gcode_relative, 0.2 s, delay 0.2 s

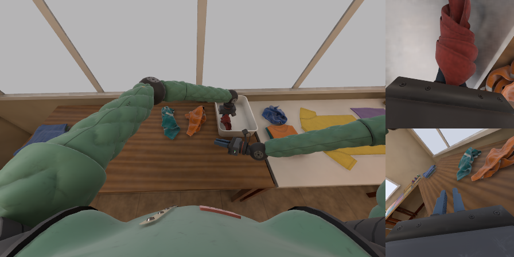R 514 -140 185, 41 88 -23, 79 -47 -40, 15. L 799 -247 55, -1 0 -100, -3 100 0, 14. Base. Head 0 52. Camera 140 -7 794, 61 0 -79, 0 -100 0

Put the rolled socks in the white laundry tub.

T2 G91 G1 X-13.2 Y-0.3 Z-4.3 A0.0 B0.0 C0.0 S9.9
